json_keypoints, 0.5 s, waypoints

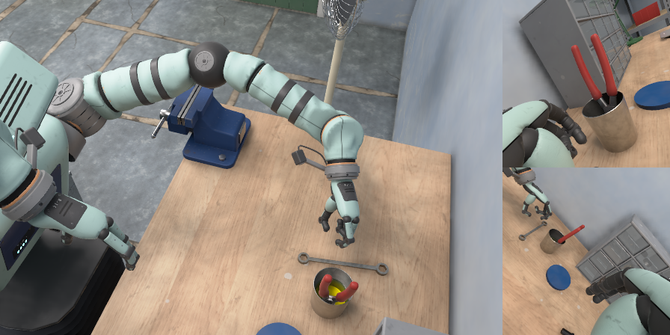R 391 -104 265, 0 0 -100, 100 0 0, 81, tips 13 -10 103, 18 89 104, 3 90 105. L 704 129 71, -11 -42 -90, -64 72 -26, 18, tips 14 -17 91, 14 -59 91, 5 -36 62. Camera 667 -342 813, -17 62 -77, 96 28 2
{"right": {"points": [391.6, -103.8, 384.7, 341.2, -103.9, 264.7, 441.8, -103.8, 264.6], "thumb": [12.6, -10.3, 103.3], "index": [17.8, 89.0, 104.3], "middle": [3.4, 89.6, 105.3]}, "left": {"points": [717.5, 179.8, 179.3, 691.7, 142.9, 66.5, 716.0, 115.5, 76.2], "thumb": [13.8, -17.4, 90.5], "index": [14.3, -59.5, 91.5], "middle": [5.2, -36.4, 62.5]}}

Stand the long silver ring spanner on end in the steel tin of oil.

{"right": {"points": [392.0, -104.3, 384.6, 341.6, -104.4, 264.7, 442.2, -104.2, 264.6]}, "left": {"points": [704.9, 133.1, 172.5, 698.2, 146.2, 52.0, 705.2, 110.2, 53.3], "thumb": [13.8, -18.6, 90.5], "index": [13.3, -59.4, 91.5], "middle": [5.3, -36.9, 61.9]}}
